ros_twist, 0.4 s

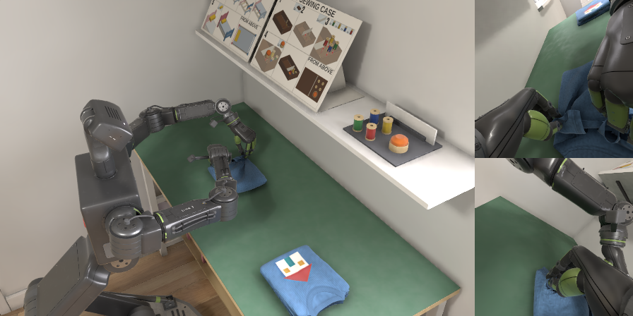R 429 315 53, 3 31 -95, 21 93 31, 0, tips 12 42 124, 21 48 125, 3 51 127, -12 47 122, -28 49 109. L 570 330 51, -2 -4 -100, -62 78 -3, 0, tips 16 -37 125, 22 -52 126, 3 -47 126, -12 -47 122, -27 -49 110. Base. Camera 74 -1245 1239, 23 78 -59, 95 -32 -6

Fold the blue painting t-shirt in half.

right_twist: {linear: {x: -0.005, y: 0.019, z: -0.036}, angular: {x: -0.27, y: -0.02, z: -0.03}}
right_gripper: {position: 0.000}
right_thumb: {thumb_x: 0.000, thumb_y: 0.000, thumb_z: 0.000}
right_index: {index_x: 0.000, index_y: 0.000, index_z: 0.000}
right_middle: {middle_x: 0.000, middle_y: 0.000, middle_z: 0.000}
right_ring: {ring_x: 0.000, ring_y: 0.000, ring_z: 0.000}
right_little: {little_x: 0.000, little_y: 0.000, little_z: 0.000}
left_twist: {linear: {x: -0.002, y: 0.021, z: -0.036}, angular: {x: -0.11, y: -0.18, z: 0.00}}
left_gripper: {position: 0.000}
left_thumb: {thumb_x: 0.000, thumb_y: 0.000, thumb_z: 0.000}
left_index: {index_x: 0.000, index_y: 0.000, index_z: 0.000}
left_middle: {middle_x: 0.000, middle_y: 0.000, middle_z: 0.000}
left_ring: {ring_x: 0.000, ring_y: 0.000, ring_z: 0.000}
left_little: {little_x: 0.000, little_y: 0.000, little_z: 0.000}
cmd_vel: {linear: {x: 0.000, y: 0.000}, angular: {z: 0.000}}
